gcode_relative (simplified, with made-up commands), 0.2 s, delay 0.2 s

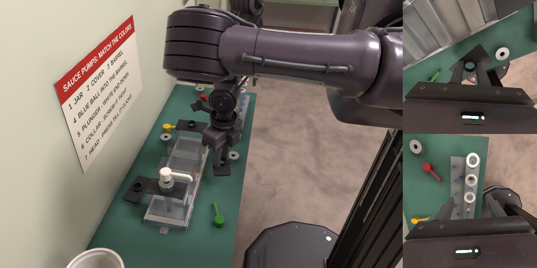R 345 -311 883, 2 -17 -98, -99 -13 0, 69. L 364 10 813, 0 0 -100, -51 -86 0, 27. Base. Camera 285 657 1434, 16 -76 -63, -98 -21 0

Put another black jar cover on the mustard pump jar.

T2 G91 G1 X4.6 Y-0.9 Z24.5 A-0.1 B-0.1 C9.4 S0.3
